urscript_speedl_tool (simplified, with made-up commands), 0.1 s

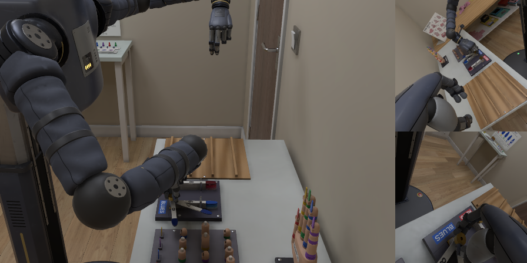R -70 654 901, 0 100 0, -42 0 91, 13, tips 8 33 123, 24 57 124, 8 65 126, -10 41 57, -22 41 52. L 61 364 1350, 0 100 0, 6 0 100, 30, tips 15 -24 124, 24 -69 125, 7 -69 125, -10 -40 66, -21 -39 60. Camera 699, 0 45 89, 100 0 0

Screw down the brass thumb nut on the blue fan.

right: speedl(in_tool([0.002, -0.002, 0.009, 0.02, 0.04, 1.50]), a=5)
right: rq_move(255)
right: set_thumb([0.015, 0.006, -0.004])
right: set_index([0.000, 0.000, 0.000])
right: set_middle([-0.009, -0.012, 0.002])
right: set_ring([0.000, 0.000, 0.000])
right: set_little([0.000, 0.000, 0.000])
left: speedl(in_tool([0.000, 0.000, 0.000, 0.00, 0.00, 0.00]), a=5)
left: rq_move(176)
left: set_thumb([0.000, 0.000, 0.000])
left: set_index([0.000, 0.000, 0.000])
left: set_middle([0.000, 0.000, 0.000])
left: set_ring([0.000, 0.000, 0.000])
left: set_little([0.000, 0.000, 0.000])
